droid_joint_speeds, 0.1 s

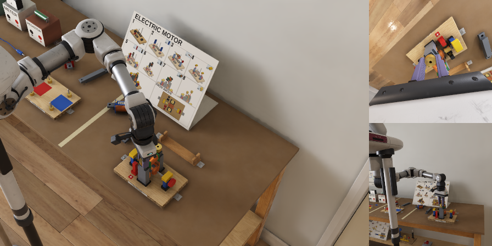R joints 1 96 93 116 86 84 89, 472 -379 946, 0 0 -100, 42 91 0, 26. Torso joints 687. Base. Camera -206 -1012 2277, 52 37 -77, 63 -78 5

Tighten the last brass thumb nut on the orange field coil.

[0.00, 0.00, 0.00, 0.00, 0.00, 0.00, 0.00, 1.00, 0.000, 0.000, 0.000, 0.00]
